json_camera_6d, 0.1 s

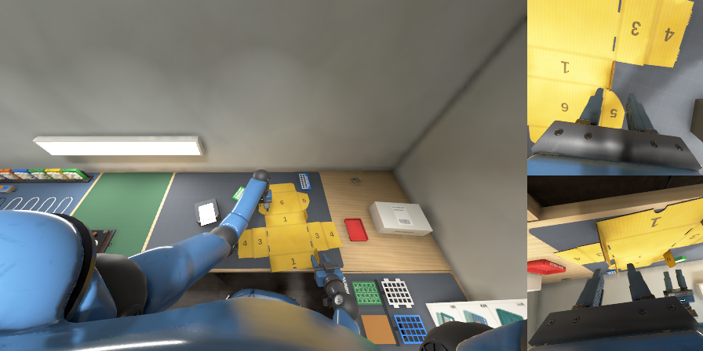R 240 362 765, -7 -21 98, -100 6 -6, 43. L -7 175 925, 2 74 67, -100 6 -5, 42. Base. Camera 925, 0 -63 -78
{"right": {"position": [0.240, 0.362, 0.765], "rotation": [0.051, 0.976, 0.211, -0.996, 0.064, -0.056], "gripper": 0.043}, "left": {"position": [-0.007, 0.175, 0.925], "rotation": [0.077, 0.670, -0.738, -0.997, 0.065, -0.045], "gripper": 0.042}, "base": [0.000, 0.000, 0.000]}

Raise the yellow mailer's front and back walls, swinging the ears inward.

{"right": {"position": [0.240, 0.362, 0.766], "rotation": [0.051, 0.976, 0.210, -0.996, 0.064, -0.056], "gripper": 0.043}, "left": {"position": [-0.007, 0.175, 0.926], "rotation": [0.077, 0.670, -0.738, -0.997, 0.065, -0.046], "gripper": 0.042}, "base": [0.000, 0.000, 0.000]}
